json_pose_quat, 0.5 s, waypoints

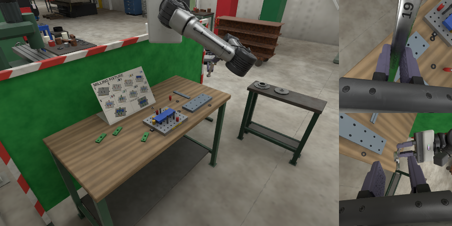R 300 54 1289, -34 60 -72, 0 77 64, 40. L 300 177 1153, 0 -76 -65, -100 0 0, 19. Base. Camera 93 -1244 1739, -5 82 -57, 100 6 -1
{"right": {"position": [0.300, 0.054, 1.289], "rotation": [0.163, 0.059, -0.925, -0.337], "gripper": 0.040}, "left": {"position": [0.300, 0.177, 1.153], "rotation": [0.297, 0.642, -0.642, 0.294], "gripper": 0.019}, "base": [0.000, 0.000, 0.000]}

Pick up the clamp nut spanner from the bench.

{"right": {"position": [0.300, 0.101, 1.231], "gripper": 0.030}, "left": {"position": [0.300, 0.178, 1.154], "rotation": [0.299, 0.642, -0.642, 0.294], "gripper": 0.000}}
